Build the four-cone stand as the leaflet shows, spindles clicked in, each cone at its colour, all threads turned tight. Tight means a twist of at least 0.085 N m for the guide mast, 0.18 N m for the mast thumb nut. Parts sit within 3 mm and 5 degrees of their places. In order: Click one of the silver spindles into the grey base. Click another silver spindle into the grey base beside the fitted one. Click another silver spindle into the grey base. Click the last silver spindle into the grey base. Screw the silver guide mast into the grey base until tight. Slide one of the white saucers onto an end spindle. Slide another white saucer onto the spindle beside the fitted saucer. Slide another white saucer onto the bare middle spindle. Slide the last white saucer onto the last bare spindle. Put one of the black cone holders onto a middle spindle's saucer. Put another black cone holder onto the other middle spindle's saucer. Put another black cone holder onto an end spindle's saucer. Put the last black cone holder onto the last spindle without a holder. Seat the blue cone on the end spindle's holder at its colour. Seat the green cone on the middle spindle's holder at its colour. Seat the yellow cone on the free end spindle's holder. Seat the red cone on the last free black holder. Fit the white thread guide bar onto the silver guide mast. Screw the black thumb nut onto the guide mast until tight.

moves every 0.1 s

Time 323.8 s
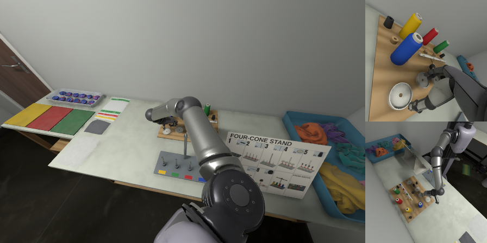C549 R479662380501600500587499550068t513499604i520580606m505580605r492534555e510574328 E455549

B524516500
B511507500
hold
hold
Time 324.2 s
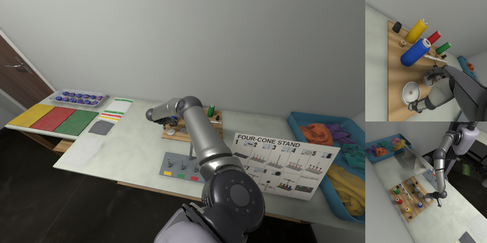C549 R479662380500600500587500550068t513499604i520580606m505580605r492534555e507574329 E455549

hold
hold
hold
hold
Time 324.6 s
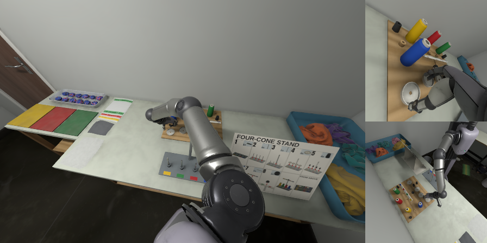C549 R479662380500600500587500550068t513499604i520580606m505580605r492534555e506574329 E455549

hold
R501506498
R500514496
R500522496
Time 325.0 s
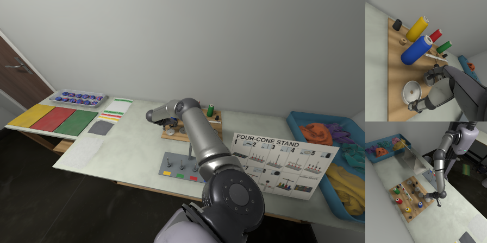C549 R479665379500600500587500550068t513499604i520580606m505580605r492534555e505576329 E455549

R501524496
R501523497
R501519497
R500512498
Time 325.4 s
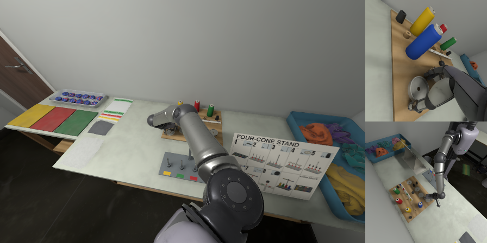C549 R479673379500600500587500550068t513499604i520580606m505580605r492534555e503581328 E455549

hold
hold
Rt500505500i500497500m500496500
Ri500496500m500495500
Rt500505500i500496500m500495500
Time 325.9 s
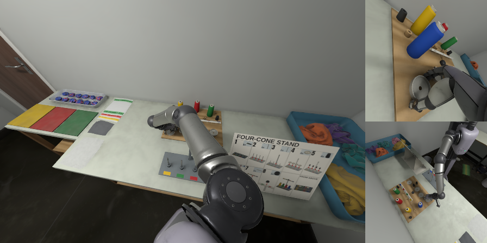C549 R479674379500600500587500550062t513502604i520577606m505577605r492534555e503583327 E455549

Rt500505500i500496500m500495500
Rt500505500i500496500m500495500
Rt500505500i500496500m500495500
Rt500499500i500496500m500501500
Rt500503500i499500500m500499500
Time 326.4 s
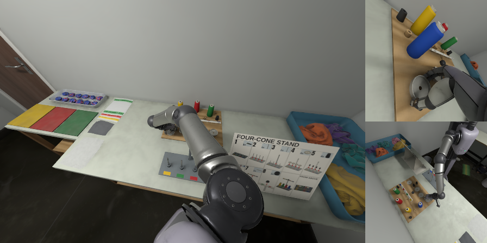C549 R479674379500600500587500550055t513505604i520572605m505573606r492534555e503583327 E455549

Rt500508500i499499500m500497499r500500499
Rt500513500i500497500m500494499r500500497
Rt500511500i500496500
Ri500495500r500500498
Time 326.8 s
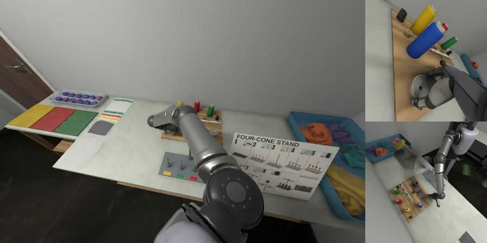C549 R479674379500600500587500550053t513507605i520573605m505573605r492534552e503583327 E455549

Rr500500498
Rr500500498
Rr500500498
hold
Rr500500498
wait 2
R501498499t501510499r500501499
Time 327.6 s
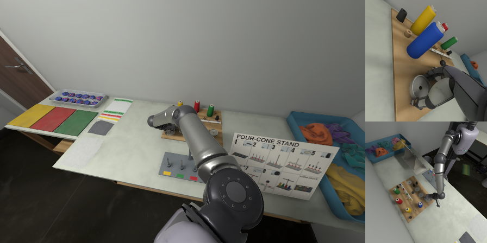C549 R479674379500600500587500550053t513507605i520573605m505573605r492534549e503583327 E455549

hold
hold
hold
R500490498r500501499
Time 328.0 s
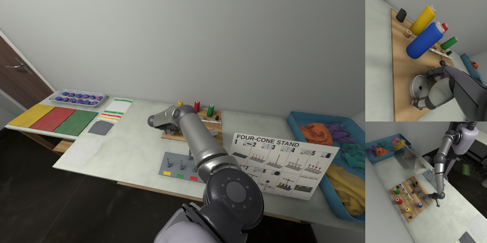C549 R479673379500600500587500550053t513507604i520573605m505573605r492535548e503582327 E455549

R500480495
R500469484
R500462471
R500459458
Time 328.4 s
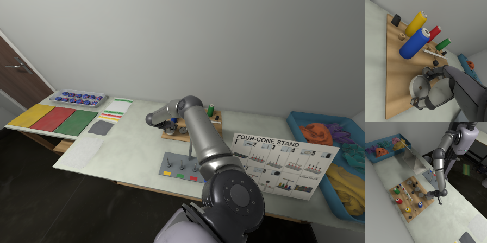C549 R479663373500600500587500550053t513507604i520573605m505573605r492536547e507573329 E455549

R501458451
R501459447
R501460445
R500462443
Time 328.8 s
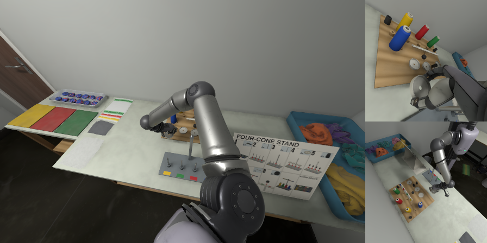C549 R479649355500600501587500550053t513507604i520573605m505573605r492536547e515560329 E455549

R500465442
R500470440
R501477438
R500491437
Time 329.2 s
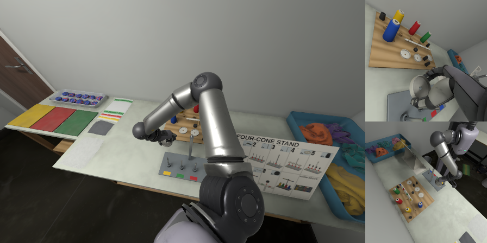C549 R479640335500600501587500550053t513507604i520573605m505573605r492536547e518552327 E455549

R500505440
R500515452
R500518467
R500513482
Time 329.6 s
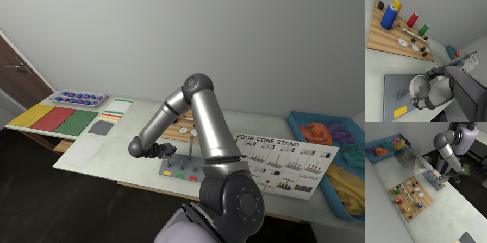C549 R480644319500600501587499550053t513507604i520573605m505573605r492536547e512552327 E455549

hold
R500501497
hold
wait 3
R501502500
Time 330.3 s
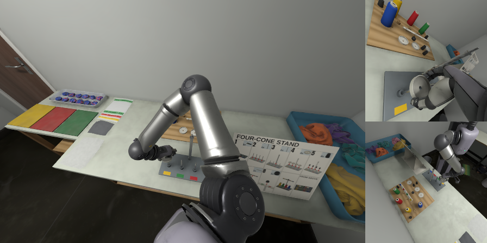C549 R480645318500600500587500550053t513507604i520573605m505573605r492536547e510553327 E455549

R502505500
R502507500
R501508500
R500507499
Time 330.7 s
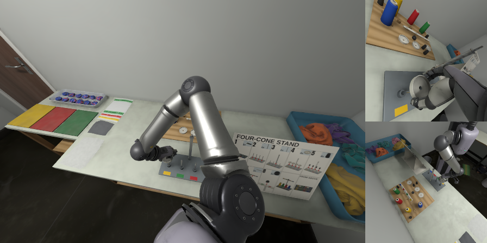C549 R480648319500600500587500550053t513507604i520573605m505573605r492536547e510554327 E455549

R499507499
hold
hold
hold
hold
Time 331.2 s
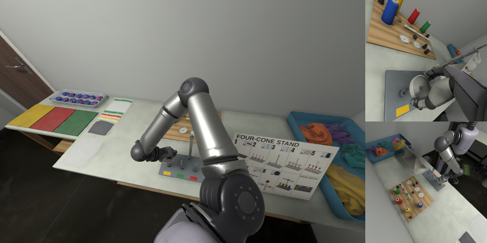C549 R480649319500600500587500550053t513507604i520573605m505573605r492536547e509555327 E455549

R500510499
R500521499
R500532499
R499537499
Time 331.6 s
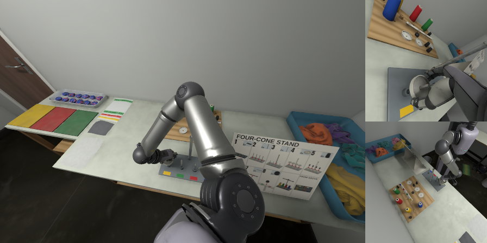C549 R480657319501600500587499550053t513507604i520573605m505573605r492536547e506559327 E455549

R500536498
R500531498
R500522499e496519501
R499514499e498512501
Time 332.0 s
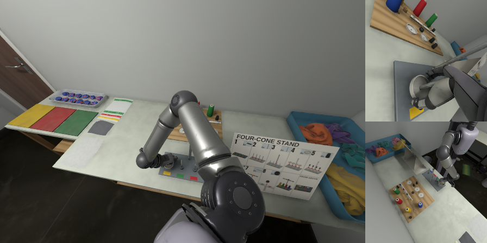C549 R480667319501600500587499550053t513507604i520573605m505573605r492536547e502567327 E455549

R500507499
R500503499t500507500i500496500m500495500
Rt500502500i500499500m500498500
Rt500499500i500501500m500501500
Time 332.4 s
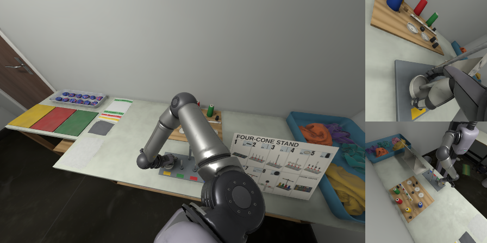C549 R480669319500600500587500550054t513506604i520573605m505573605r492536547e502569328 E455549

Rt500498500i500502500m500502500
Rt500497500i500504500m500504500
Rt500496500i500505500m500505500
Rt500495500r500499504
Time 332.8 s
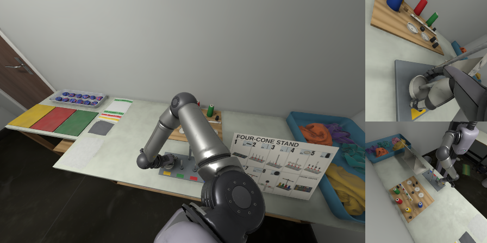C549 R480669319500600500587500550063t513503604i520578606m505578605r492536547e502569328 E455549

hold
Rt500498500r500499505
Rr500499504
Rr500499504
